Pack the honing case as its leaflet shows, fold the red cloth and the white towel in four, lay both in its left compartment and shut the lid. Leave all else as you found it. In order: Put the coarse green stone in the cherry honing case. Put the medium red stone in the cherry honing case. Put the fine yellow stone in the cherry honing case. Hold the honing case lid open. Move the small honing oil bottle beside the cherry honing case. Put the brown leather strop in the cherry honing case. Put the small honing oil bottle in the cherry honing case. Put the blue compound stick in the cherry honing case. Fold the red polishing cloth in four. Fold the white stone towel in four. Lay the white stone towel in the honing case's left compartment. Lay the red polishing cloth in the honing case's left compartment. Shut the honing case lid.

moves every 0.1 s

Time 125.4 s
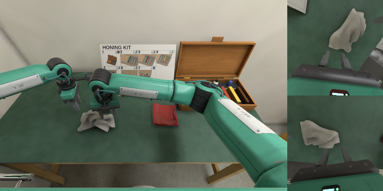C548 R460635335492600498597508523042e556591327 L420635351501600491520491402037e356568289 E500548

L503499499
hold
hold
hold
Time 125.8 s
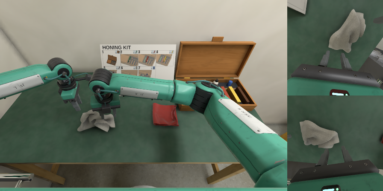C548 R460635335492600498597508523042e557591328 L421635351501600491520491402037e356568289 E500548

R500515501 L501513502e503503504
R500531503 L502528505501500499500e505507506
R500542505500499501500 L502540507
R499543504500499501500 L502543506
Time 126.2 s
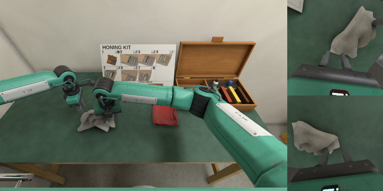C548 R460648336492600498597508524042e557596326 L421648353502600491520491402037e358571291 E500548

R500535502 L502534503
R501522500 L501521500
R501510499 L501509499
hold
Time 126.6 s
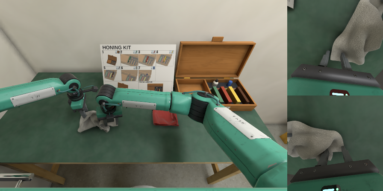C548 R459656337491600498597509524042e557600324 L421656354502600492520491402037e360575293 E500548

R502504499500500499497
R502504499500500499509
hold
hold
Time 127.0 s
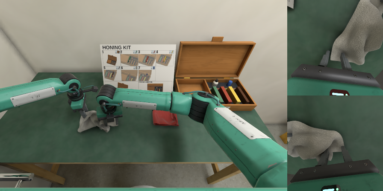C548 R459656337490600498597510524042e557601324 L421656354502600492520491402037e360575293 E500548

hold
hold
R502503499500500500500 L501500499
R502503499499500504500 L501501499
R502503499498500508500
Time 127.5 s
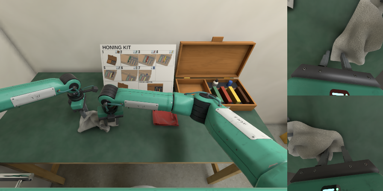C548 R459656337485599497596515524042e559601323 L421656354502600492520491402037e360575293 E500548

R502503499497500509500 L501501499
R502502499498500507500
hold
R500503499500500501490 L501501498500500500488
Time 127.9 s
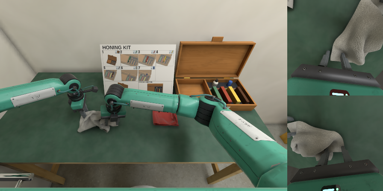C548 R459656337477597495594524523041e564604322 L421656354502600492520491402036e360575293 E500548

R497502498500500500490 L501502496
R495502497500500500490 L501501494500500500490
R495500497500500500490 L502501493500500500490
R494500497500500500490 L502502493501500501492
